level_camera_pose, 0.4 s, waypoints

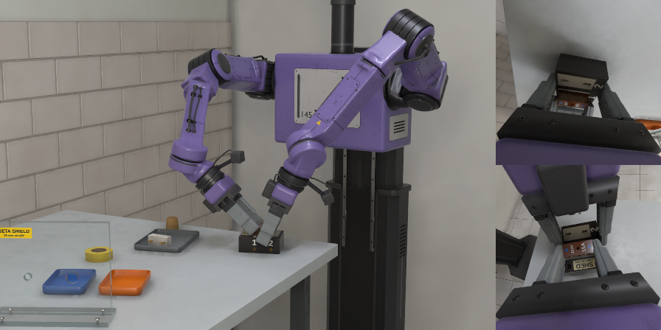R 12 439 1777, 70 71 -12, -17 0 -98, 49. L 40 459 1766, -41 91 8, -18 0 -98, 70. Camera 494, 0 17 99, 100 0 0
R503610694570571488483500402049 L510615691459591508482500402070

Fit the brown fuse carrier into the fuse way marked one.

R503610694570571488483500402066 L510616691460591507482500402060
